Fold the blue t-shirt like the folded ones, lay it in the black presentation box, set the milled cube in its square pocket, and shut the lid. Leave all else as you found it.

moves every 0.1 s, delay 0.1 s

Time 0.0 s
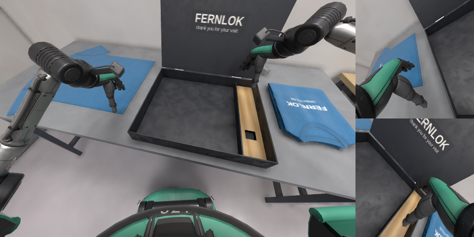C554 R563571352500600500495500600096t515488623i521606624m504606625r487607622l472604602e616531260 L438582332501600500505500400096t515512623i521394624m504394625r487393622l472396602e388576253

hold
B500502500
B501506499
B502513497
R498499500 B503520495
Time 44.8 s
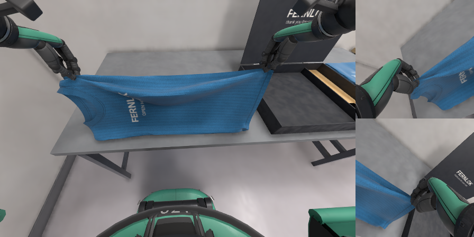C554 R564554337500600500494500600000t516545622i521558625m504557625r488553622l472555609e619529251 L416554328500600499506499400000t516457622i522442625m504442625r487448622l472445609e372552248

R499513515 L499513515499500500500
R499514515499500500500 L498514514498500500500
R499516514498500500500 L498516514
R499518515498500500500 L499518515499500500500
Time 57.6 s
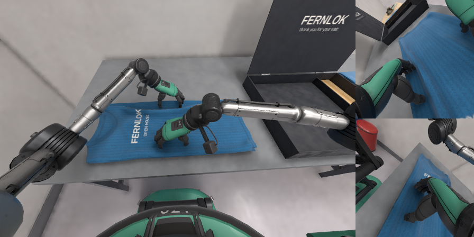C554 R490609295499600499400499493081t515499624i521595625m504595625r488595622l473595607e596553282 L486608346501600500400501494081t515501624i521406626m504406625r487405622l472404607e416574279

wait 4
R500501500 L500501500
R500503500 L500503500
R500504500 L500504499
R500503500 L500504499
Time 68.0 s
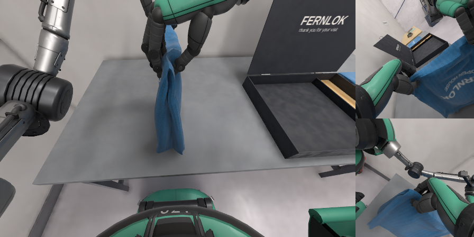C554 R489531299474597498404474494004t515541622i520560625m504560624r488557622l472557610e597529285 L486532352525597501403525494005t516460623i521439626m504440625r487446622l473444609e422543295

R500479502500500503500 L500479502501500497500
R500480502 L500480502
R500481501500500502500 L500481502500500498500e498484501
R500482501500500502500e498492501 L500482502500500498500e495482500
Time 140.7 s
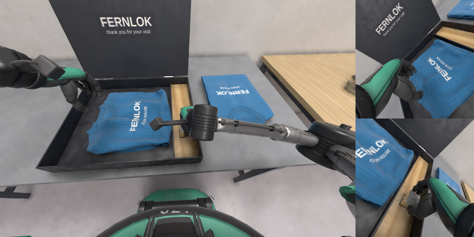C555 R502600309500600500493500600035t516520624i524570625m506570625r490543556l478542551e588568279 L427568315500600500487500401055t515488624i521418625m504418626r487418622l473416609e365530228

R500503500
R500504500
R500503500
R500503500
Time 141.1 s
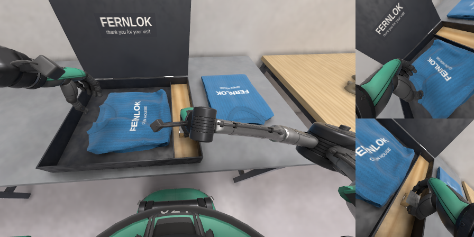C555 R501602309500600500493500600035t516520624i523570625m506570625r490543556l478542551e588569279 L427568315500600500487500401055t515488624i521418625m504418625r487418622l473416609e365530228

R500503500
R500503499
R500503499
R500504500
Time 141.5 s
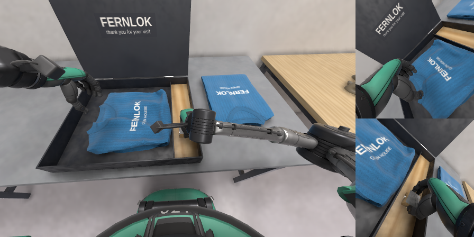C555 R501604309500600500493500600035t516520624i523570625m506570625r490543556l478542551e588569278 L427568315500600500487500401055t515488624i521418625m504418626r487418622l473416609e365530228

R500504500t500517496
R500503500
R500502500
R500502500
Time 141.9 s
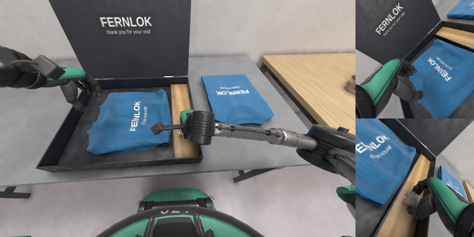C555 R501605309500600500493500600035t515520624i523570625m506570625r490543556l478542551e588570278 L427568315500600500487500401055t515488624i521418625m504418626r487418622l473416609e365530228

hold
R500499500
hold
hold
hold
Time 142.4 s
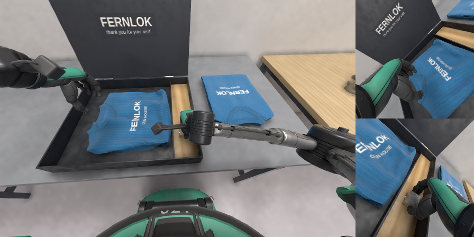C555 R501605309500600500493500600035t515520624i523570625m506570625r490543556l478542551e588570278 L427568315500600500487500401055t515488624i521418625m504418625r487418622l473416609e365530228

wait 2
R500500499t500511499i500495499m500495499
Rt500502500i500499500m500499500
Rt500499500i500501500m500501500
Rt500499500i500502500m500502500
Rt500498500i500502500m500502500
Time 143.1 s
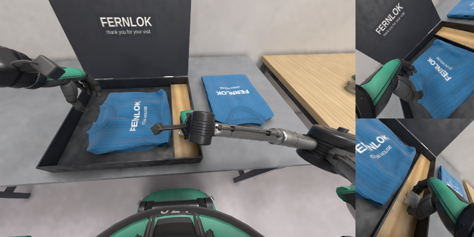C555 R501605309500600500493500600038t515518624i524572625m506572625r490543556l478542551e588570278 L427568315500600500487500401055t515488624i521418625m504418626r487418622l473416609e365530228

Rt500498500i500502500m500502500
Rt500493500i500508500m500508500r500498502l500499502
Rt500495500i500508500m500508500r500499503l500499503
Rr500498507l501497504
Rl501499505
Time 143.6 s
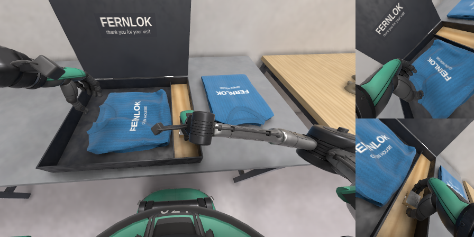C555 R501605309500600500493500600052t515513624i524580625m506580625r490541558l478541553e588570278 L427568315500600500487500401055t515488624i521418625m504418625r487418622l473416609e365530228

Ri500501500r500499503
Rr500500502l500500503
Rr500500502
Rl500500502
Rr500500502
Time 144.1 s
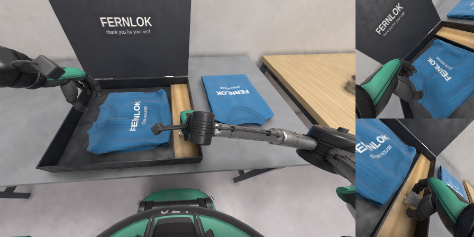C555 R501605309500600500493500600054t515512624i524581625m506581625r490540564l478539559e588570278 L427568315500600500487500401055t515488624i521418625m504418625r487418622l473416609e365530228

Rr500500502
hold
R501498500 L500498500
R501493500e497503493 L500493499e500495499
R500486500e494503486 L500486499e500488498
R500480500e493497483 L500479499501500500500e501481498
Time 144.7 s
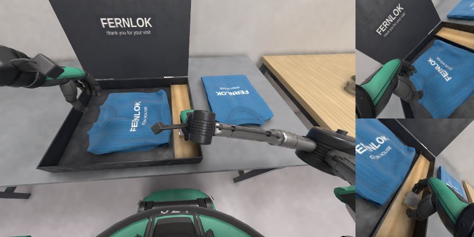C554 R502605310500600500493500600054t515512624i524581625m506581625r490540566l478539559e588572277 L427568316500600500487500401055t515488624i521418625m504418625r487418622l473416609e365530228

R500475499501500499500e493492484 L500474499e501480500
R500474499e493489486 L500473499e501480501
R500475500e494487487 L500476499e501481501
R500478500e496485488 L500478501e501481500
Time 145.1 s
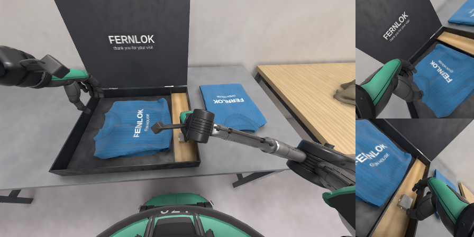C552 R501604314501600501493499600054t515512624i524581625m506581625r490540566l478539559e585580276 L427567320501600501487501401055t515488624i521418625m504418625r487418622l473416609e365533233

R500479500e496484488 L500479501e501481500
R500478500e496484488 L500478500e501480500
R500478500e496484489 L500478499e501480500
R500480499e496484489 L500479500e501481501
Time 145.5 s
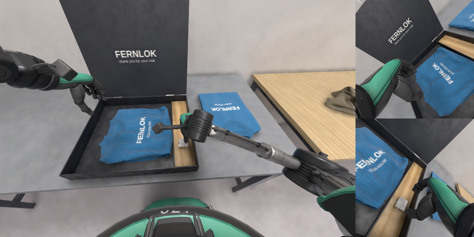C550 R501606318501600501493499600054t515512624i524581625m506581625r490540566l478539559e582584274 L426569323501600501487501401055t515488624i521418625m504418626r487418622l473416609e365536236

R500480500e495485489 L500479500e501482501
R500479500e494486488 L500479501e501483501
R500480500e493488487 L500480501e501483501
R500484500e493489485 L500485500e501484501
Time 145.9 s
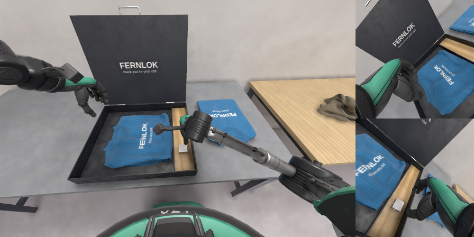C548 R501607320501600501493499600054t515512624i524581625m506581625r490540566l478539559e580588273 L426570327501600500487501401055t515488624i521418625m504418626r487418622l473416609e366538239

R500492500499500500500e493495485 L500491500499500501500e501490500
Re494501489 Le501497501
hold
hold
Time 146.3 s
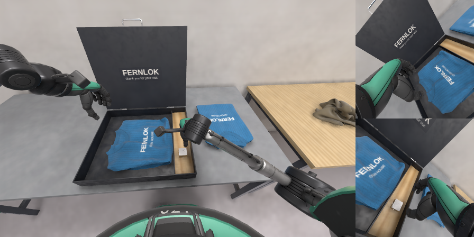C547 R501611322501600500493500600054t515512624i524581625m506581625r490540566l478539559e577591269 L426573328500600500487500401055t515488624i521418625m504418626r487418622l473416609e366540241

hold
hold
R505498499 L501492503502500500500t500494500i500505500m500505500r500505500l500504500
R509497499 L502486508505499499500t500489500i500511500m500511500r500511500l500510500
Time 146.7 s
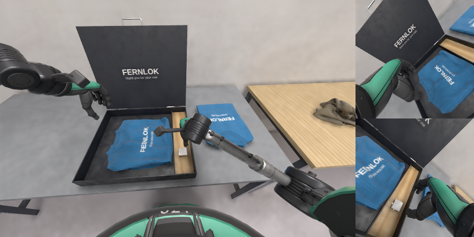C548 R501610322501600500493500600054t515512624i524581625m506581625r490540566l478539559e577592268 L426573328500600500487500401055t515488624i521419625m504419626r487418622l473416609e366540241

R512497500 L503481512506498499500t500495500i500502500m500501500r500506500l500506500
R513496500 L503480513506498500500t501483497i499508499m500504499r500506500l500506500
R515496500 L504478515507498500500t500498500i500504500m500504500r500503500l500502500
R516496501 L504477516508498500500t500498500m500505500l500504500
